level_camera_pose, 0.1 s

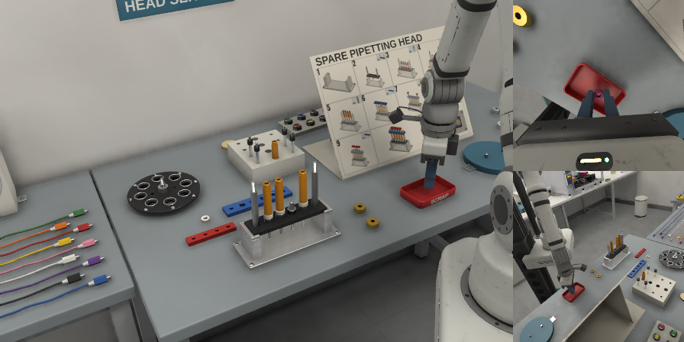R 348 627 941, 0 100 0, 35 0 94, 18. Base. Camera 665, -3 52 85, 100 6 0
R587657485500600500535500594018 B500500500

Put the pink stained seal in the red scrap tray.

R587661485500600500535500594010
